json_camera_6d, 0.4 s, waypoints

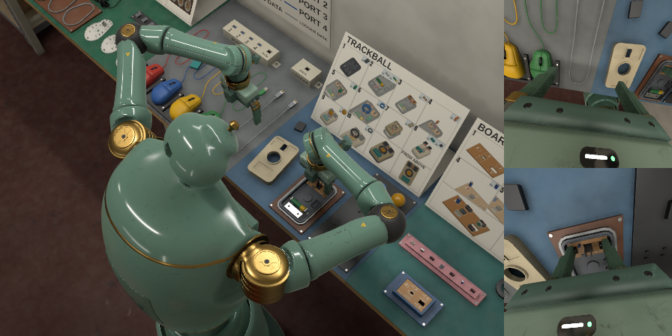R 195 46 1753, 10 52 85, 68 58 -44, 51. L -25 -172 1766, 10 53 84, 67 59 -45, 110. Base. Camera 1551, -9 -53 -84
{"right": {"position": [0.195, 0.046, 1.753], "rotation": [0.722, -0.623, 0.299, 0.685, 0.584, -0.436], "gripper": 0.051}, "left": {"position": [-0.025, -0.172, 1.766], "rotation": [0.738, -0.608, 0.295, 0.668, 0.591, -0.452], "gripper": 0.110}, "base": [0.000, 0.000, 0.000]}

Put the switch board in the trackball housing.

{"right": {"position": [0.196, 0.047, 1.755], "rotation": [0.726, -0.614, 0.311, 0.682, 0.584, -0.440], "gripper": 0.066}, "left": {"position": [-0.024, -0.172, 1.765], "rotation": [0.737, -0.606, 0.299, 0.670, 0.594, -0.445], "gripper": 0.110}, "base": [0.000, 0.000, 0.000]}
